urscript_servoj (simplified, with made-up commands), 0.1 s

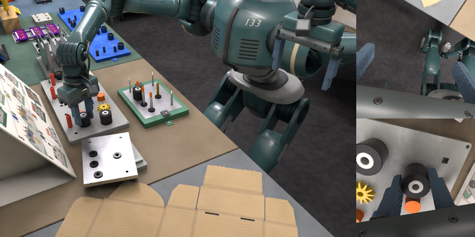R joints 106 24 -115 65 -69 79 -64, 583 -178 42, 0 0 -100, 98 18 0, 35. L joints 156 66 -115 111 -52 115 -133, 308 319 284, 0 0 -100, 0 -100 0, 110. Torso joints 253. Base. Camera 970 606 657, -57 -57 -60, -71 70 0
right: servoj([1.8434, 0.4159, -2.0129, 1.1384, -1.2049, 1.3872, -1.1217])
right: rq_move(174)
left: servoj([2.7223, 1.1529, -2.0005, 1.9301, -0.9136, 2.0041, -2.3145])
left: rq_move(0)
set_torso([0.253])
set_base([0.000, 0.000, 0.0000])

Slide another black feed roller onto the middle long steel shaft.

right: servoj([1.8448, 0.4161, -2.0118, 1.1384, -1.2047, 1.3892, -1.1217])
right: rq_move(197)
set_base([0.000, 0.000, -0.0001])
